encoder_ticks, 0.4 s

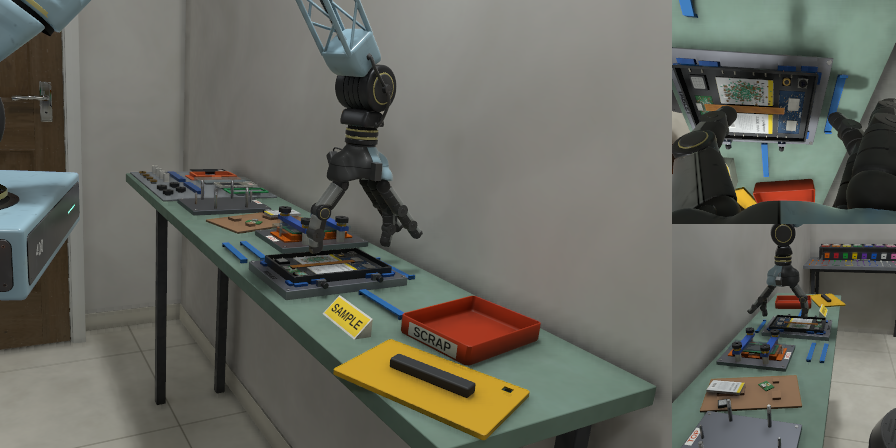R joints -17 35 10 106 -9 40 16, 645 273 70, 0 0 -100, 96 28 0, 128, tips 0 -78 177, 30 121 161, 0 74 178, -30 124 158. Torso joints 469. Camera 334 -782 360, 25 94 -23, 97 -23 8
1850,2445,2160,3256,1947,2498,2234,128,0,-78,177,30,121,161,0,74,178,-30,124,158,469

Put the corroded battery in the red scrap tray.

1834,2417,2163,3314,1944,2467,2246,102,0,-67,176,30,124,157,0,56,178,-30,124,157,469
